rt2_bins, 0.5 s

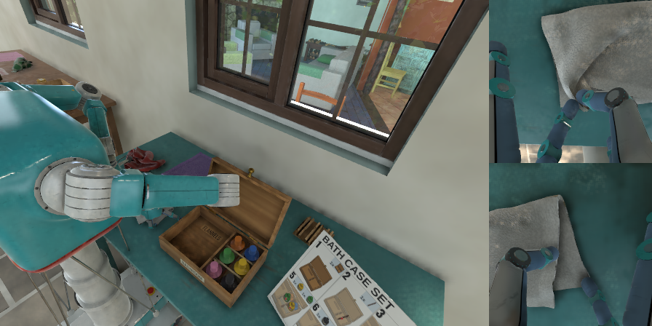R 258 -113 21, 22 14 -96, -81 -52 -26, 40, tips 0 -26 123, 96 0 108, 0 27 123, -96 0 108. L 231 108 58, 0 0 -100, 75 -67 1, 1, tips 0 18 122, 85 0 118, 0 4 122, -76 0 121. Base. Camera -80 -699 811, 67 42 -61, 59 -80 10

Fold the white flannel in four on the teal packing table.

0 128 128 128 128 128 128 170 128 128 128 128 128 128 128 128 129 128 128 128 119 118 118 129 129 145 255 128 128 128 128 128 128 128 128 128 128 128 128 128 128 128
